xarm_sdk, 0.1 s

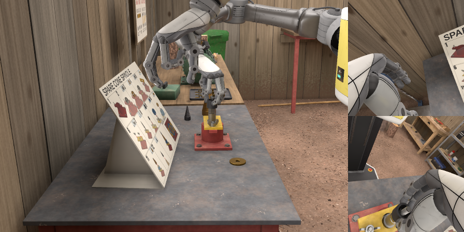R 522 -85 150, 0 0 -100, -63 77 0, 26, tips 15 30 134, 25 73 135, 6 71 135, -11 47 60. L 625 332 307, 0 0 -100, -94 -34 0, 54, tips 13 -16 134, 25 -86 136, 7 -86 135, -11 -44 72. Base. Camera 593 1168 474, 4 -96 -29, -100 -3 -3
right.set_servo_cartesian([521.8, -84.9, 149.9, 180.0, 0.1, -140.6])
right.set_gripper_position(214)
right.move_thumb(15.1, 29.5, 134.0)
right.move_index(25.1, 72.7, 134.9)
right.move_middle(6.2, 71.0, 134.8)
right.move_ring(-10.6, 46.6, 60.4)
left.set_servo_cartesian([624.7, 331.9, 306.7, 179.8, 0.1, -70.4])
left.set_gripper_position(442)
left.move_thumb(12.9, -16.0, 133.8)
left.move_index(25.5, -85.9, 135.6)
left.move_middle(6.9, -86.3, 135.4)
left.move_ring(-10.8, -43.5, 71.5)
base.move(0.0, 0.0, 0.0)

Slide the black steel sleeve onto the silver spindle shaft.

right.set_servo_cartesian([521.8, -84.9, 127.1, 179.9, 0.1, -140.7])
right.set_gripper_position(95)
right.move_thumb(13.1, 48.6, 128.9)
right.move_index(23.8, 62.9, 132.2)
right.move_middle(6.2, 62.4, 131.9)
right.move_ring(-10.6, 46.7, 60.4)
left.set_servo_cartesian([624.8, 331.8, 306.5, 179.8, 0.1, -70.4])
left.set_gripper_position(440)
left.move_thumb(12.5, -15.7, 133.8)
left.move_middle(6.8, -86.6, 135.4)
left.move_ring(-10.8, -43.2, 70.9)
base.move(0.0, -0.1, 0.0)
